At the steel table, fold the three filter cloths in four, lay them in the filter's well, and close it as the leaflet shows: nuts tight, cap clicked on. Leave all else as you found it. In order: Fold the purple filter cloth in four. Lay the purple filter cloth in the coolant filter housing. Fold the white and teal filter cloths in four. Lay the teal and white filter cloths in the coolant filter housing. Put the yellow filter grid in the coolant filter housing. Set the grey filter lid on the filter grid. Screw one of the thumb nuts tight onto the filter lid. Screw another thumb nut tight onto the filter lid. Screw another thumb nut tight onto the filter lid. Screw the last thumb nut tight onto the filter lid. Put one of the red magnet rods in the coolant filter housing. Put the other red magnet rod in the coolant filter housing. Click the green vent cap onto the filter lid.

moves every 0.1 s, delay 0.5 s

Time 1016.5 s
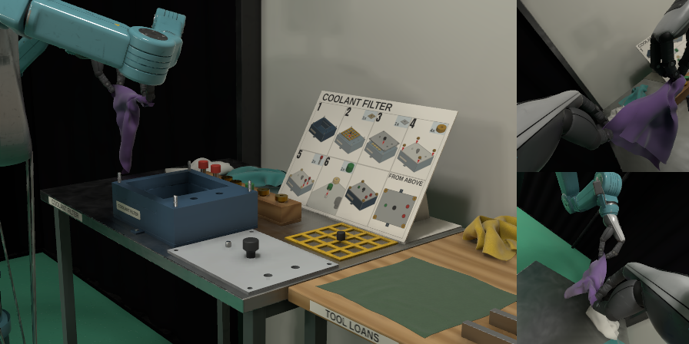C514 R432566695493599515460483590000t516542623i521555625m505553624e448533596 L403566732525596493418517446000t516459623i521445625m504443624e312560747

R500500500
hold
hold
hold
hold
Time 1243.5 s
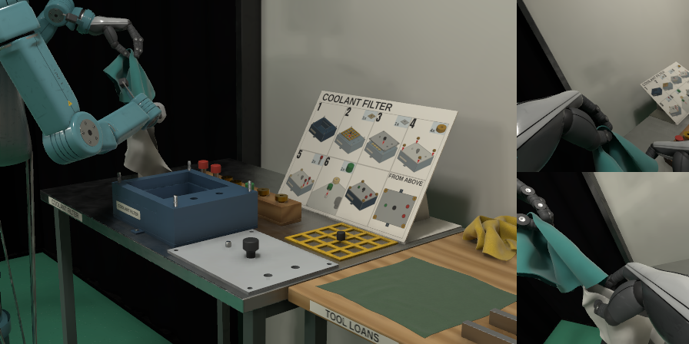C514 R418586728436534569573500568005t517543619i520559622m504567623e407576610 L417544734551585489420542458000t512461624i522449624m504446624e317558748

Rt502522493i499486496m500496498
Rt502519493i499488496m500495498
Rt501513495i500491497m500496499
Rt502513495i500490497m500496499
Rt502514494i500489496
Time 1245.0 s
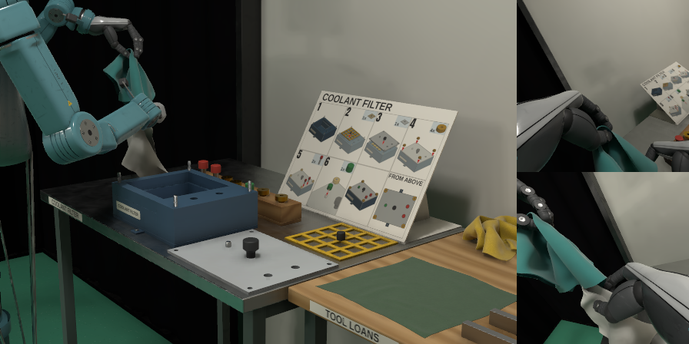C514 R418586728436534569573500568002t516542622i521559624m504560624e407576610 L417544734551585489420542458000t512461624i522449624m504446624e317558748

Ri498485494
hold
L500498500t505481492i498508496m500505498
L500494501t505480492i498509496
L500493501
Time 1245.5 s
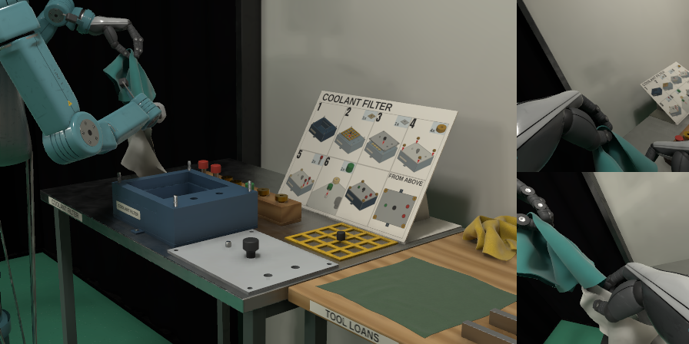C514 R418586728436534569573500568001t517543622i522559625m505560624e407576610 L417544734551585489420542458000t512461624i522449624m504446624e317558748

hold
hold
hold
hold
hold
L500498500
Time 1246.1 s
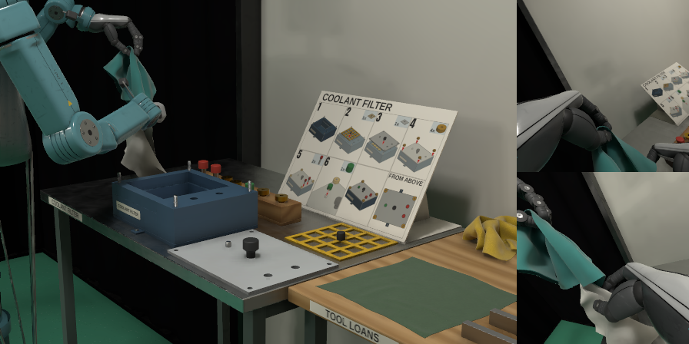C514 R418586728436534569573500568001t517543622i521559625m505560624e407576610 L417543735551585489420542458000t511460623i520449624m504446624e318557749

L500495501
L500492502
hold
hold
hold
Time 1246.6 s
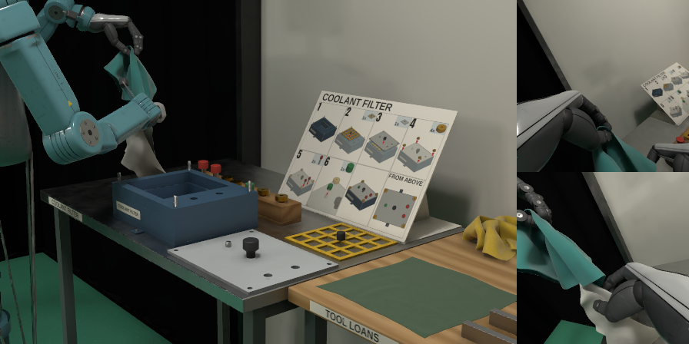C514 R418586728436534569573500568001t517543622i521559625m505560624e407576610 L417543734551585489420542458000t511460623i520449624m504446624e318557749

L499497500
hold
hold
Rt501518492 L500496501
L500492501
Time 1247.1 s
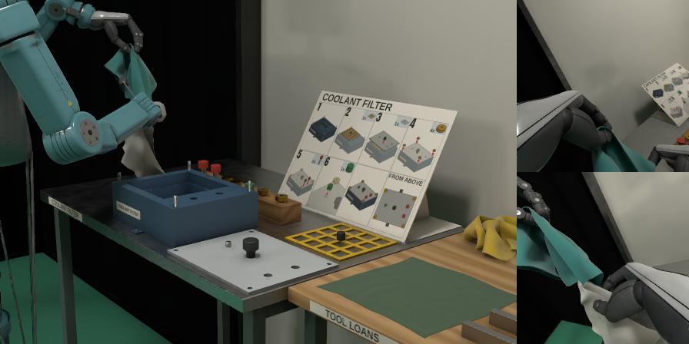C514 R418585728436534569573500568001t517543622i522559625m505559624e407576610 L417541735551585489420542458000t511461623i520449624m504446624e319556749

L500492501
hold
hold
hold
hold
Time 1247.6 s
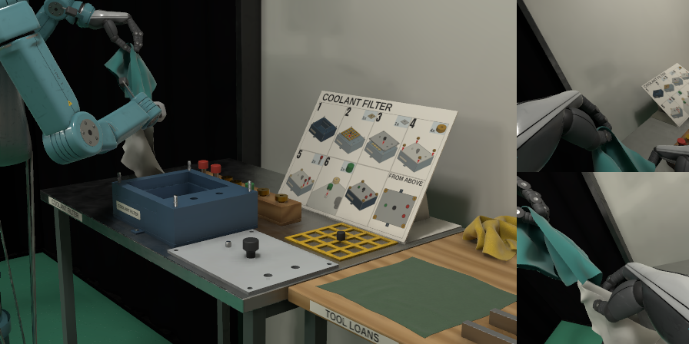C514 R418585728436534569573500568001t517543622i522559625m505559624e407576610 L417540735551585489420542458000t511461623i520449624m504446624e319556749

hold
L500493501
L500490502
Rm500494498 L499491501
L499494501
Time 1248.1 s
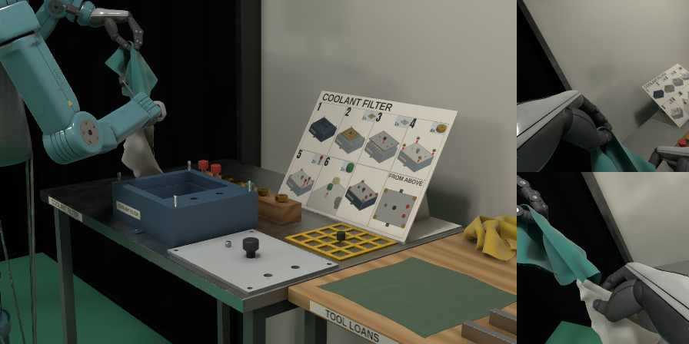C514 R419585728436534569573499568001t518543622i522559625m505559624e407576610 L417539735551585489420542458000t511461623i520449624m504446624e320556750

hold
Rt500518492i498484494
hold
hold
hold
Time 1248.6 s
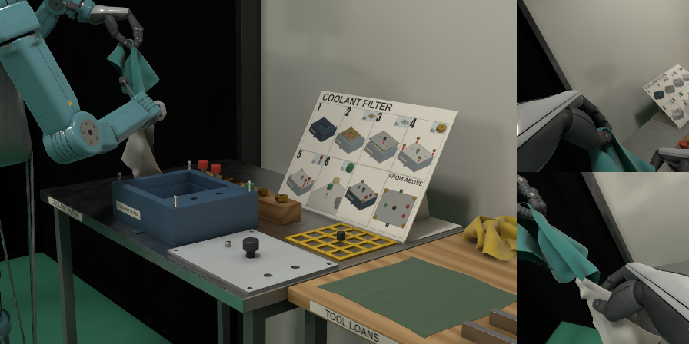C514 R419584728436533569573499568001t518543622i522559625m505559624e407576610 L417537736551585489420542458000t510461624i520450623m504447624e321555750

hold
hold
hold
hold
hold
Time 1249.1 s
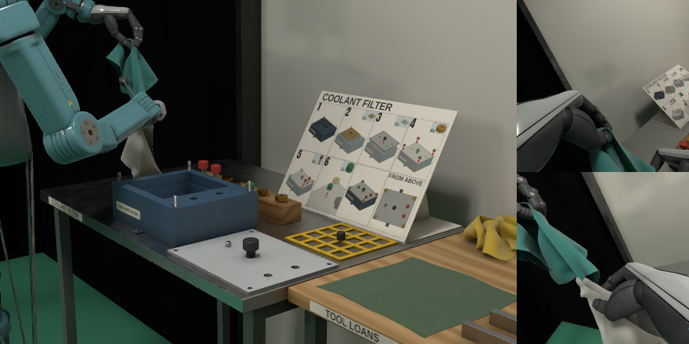C514 R419584728436533569573499568000t519544622i520559625m505559624e407576610 L417537736551585489420542458000t510461624i520450623m504447624e321554750

hold
hold
hold
hold
hold
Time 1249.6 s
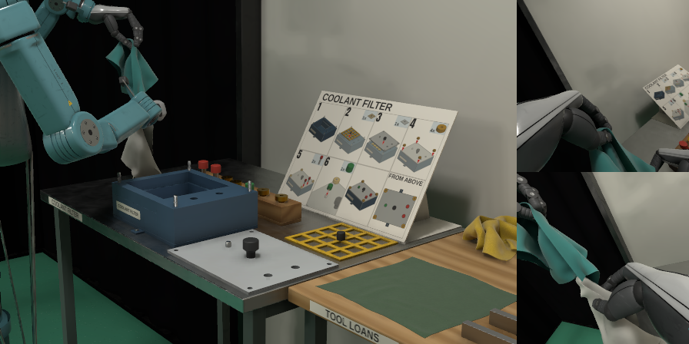C514 R419584728436533569573499568000t519544622i520560625m505559624e407576610 L417537736551585489420542458000t510461624i520450623m504447624e321554750

hold
hold
hold
hold
hold
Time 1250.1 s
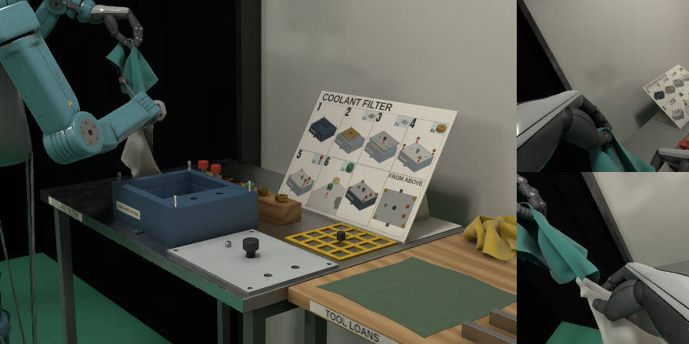C514 R419584728436533569573499568000t519544622i520560625m505559624e407576610 L417537736551585489420542458000t510461624i520450623m504447624e321554750

L499493500t507474488i500512494m500506497
L499490501t508472488i500513494
L500490501
Ri500483493 Lt508472487m501507497
Lt508471487
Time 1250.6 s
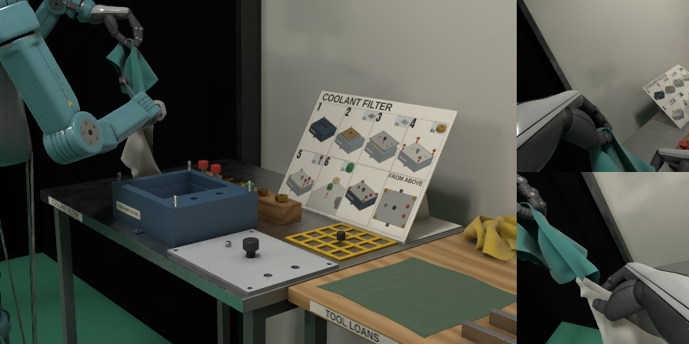C514 R419584728436533569573499568000t519544622i520560625m505559624e407576610 L417537736551585489420542458000t510461624i520450623m504447624e321554750

hold
Rt497518492
hold
hold
Ri498482493m500495498 L499493501
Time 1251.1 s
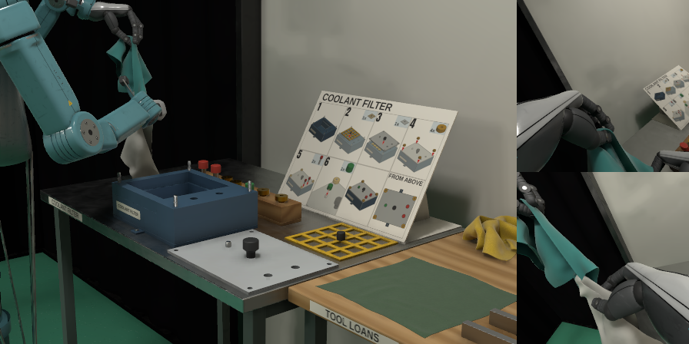C514 R419584728436533569573499568000t521544622i521560625m505558624e407576610 L417535736551585489420542458000t510461624i524454622m504447624e322553751

L499490501
L499491501
Ri497482493
Li496508496
Lm500510495
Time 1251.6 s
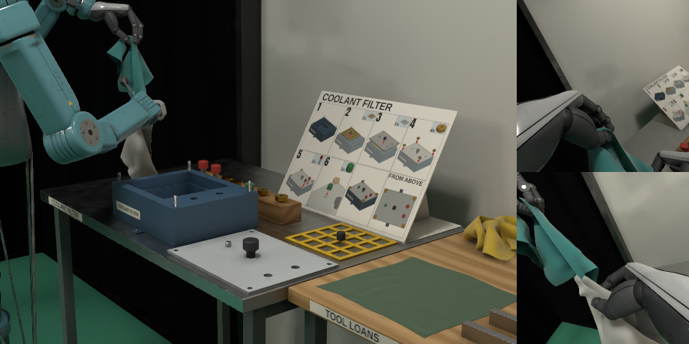C514 R419584728436533569573499568000t522544622i522560625m505558624e407576610 L417535736551585489420542458000t510461624i524454622m505447624e322553751

Li497509495
Li500511494
hold
Lt512472488i498508496
L499493501i497504498
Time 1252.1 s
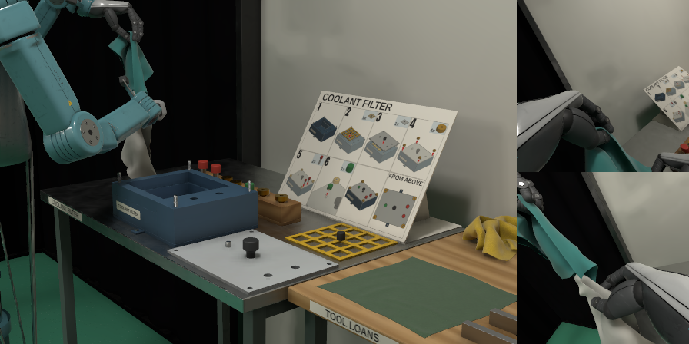C514 R419584728436533569573499568000t522544622i523560626m505557624e407576610 L417533736551585488420542458000t508460623i522455622m505445625e323552751

L499489501
L499489501i499508496m501511494
hold
Lt514471488i501509496m501511495
L499494501m501512494
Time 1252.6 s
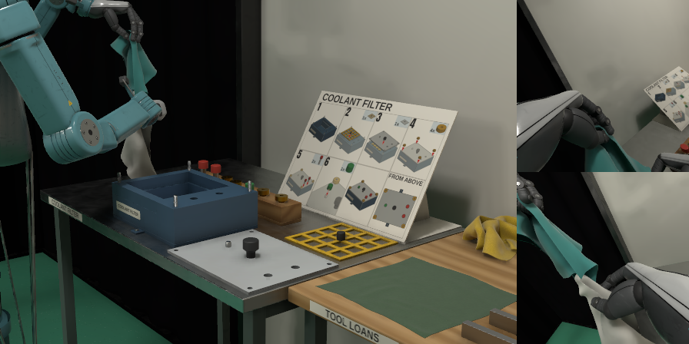C514 R419584728436533569573499568000t522544622i523560626m505557624e407576610 L417533736551585488420542458000t506459623i522459620m504445626e323552751

hold
Lt513471487i500508495
hold
hold
L499491501i500508496
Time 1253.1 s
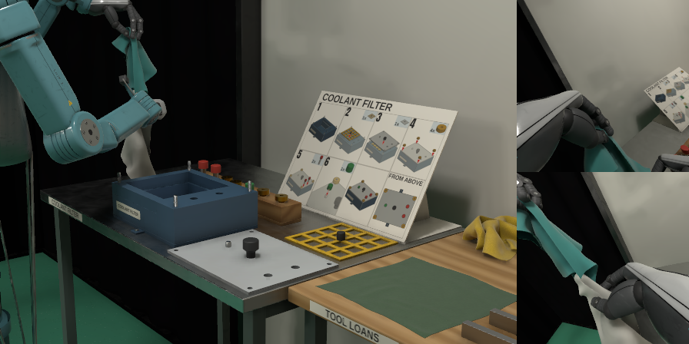C514 R419583728436533569573499568000t522545622i523560626m505557624e407576610 L417532736551585488420542458000t505459623i520459621m504445627e324551752

L499488501
L499489502
hold
hold
hold
